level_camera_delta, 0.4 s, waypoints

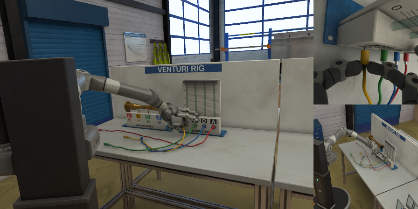R 143 421 1378, 70 71 10, 69 -64 -33, 7, tips 0 -18 158, 30 95 176, 0 12 161, -30 95 176. Base. Camera 479, -1 20 98, 100 6 0

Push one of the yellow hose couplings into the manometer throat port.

R503499509500500500493t500519487i500500500m500472479r500500500 B500500500
